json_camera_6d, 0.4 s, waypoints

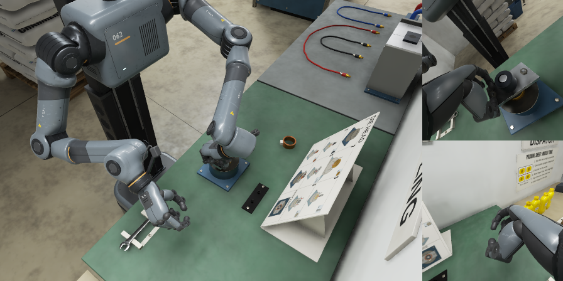R -65 200 801, 73 40 56, 11 74 -66, 9, tips 17 28 108, 26 64 109, 6 44 75, -13 40 66. L 17 76 1028, 4 65 76, 79 44 -43, 9, tips 18 -28 107, 25 -62 108, 6 -45 63, -14 -42 56. Base. Camera 918, -3 -65 -76
{"right": {"position": [-0.065, 0.200, 0.801], "rotation": [0.680, -0.538, -0.499, 0.106, 0.745, -0.659], "gripper": 0.009, "thumb": [0.017, 0.028, 0.108], "index": [0.026, 0.064, 0.109], "middle": [0.006, 0.044, 0.075], "ring": [-0.013, 0.040, 0.066]}, "left": {"position": [0.017, 0.076, 1.028], "rotation": [0.609, -0.617, 0.498, 0.792, 0.439, -0.425], "gripper": 0.009, "thumb": [0.018, -0.028, 0.107], "index": [0.025, -0.062, 0.108], "middle": [0.006, -0.045, 0.063], "ring": [-0.014, -0.042, 0.056]}, "base": [0.000, 0.000, 0.000]}

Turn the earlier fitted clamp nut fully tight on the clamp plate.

{"right": {"position": [-0.065, 0.200, 0.801], "rotation": [0.680, -0.538, -0.499, 0.106, 0.745, -0.659], "gripper": 0.009, "thumb": [0.017, 0.028, 0.108], "index": [0.025, 0.064, 0.109], "middle": [0.006, 0.044, 0.074], "ring": [-0.013, 0.040, 0.066]}, "left": {"position": [0.017, 0.075, 1.026], "rotation": [0.519, -0.663, 0.540, 0.853, 0.370, -0.367], "gripper": 0.009, "thumb": [0.018, -0.029, 0.107], "index": [0.025, -0.065, 0.110], "middle": [0.006, -0.045, 0.063], "ring": [-0.013, -0.042, 0.057]}, "base": [0.000, 0.000, 0.000]}
